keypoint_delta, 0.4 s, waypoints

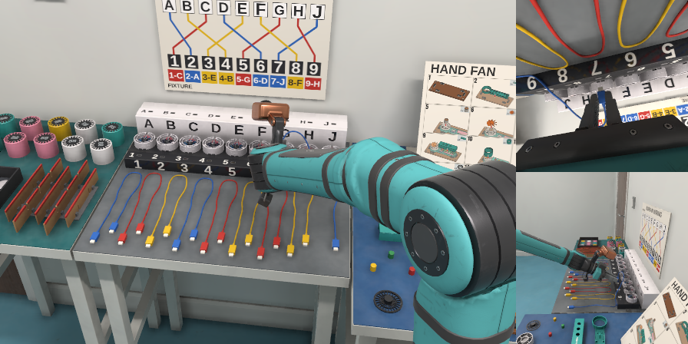R 54 737 1065, 12 47 87, -99 0 13, 13. Base. Camera 1607, 0 59 81, 100 0 0

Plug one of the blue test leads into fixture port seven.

R499517499487500502513500498 B500500500
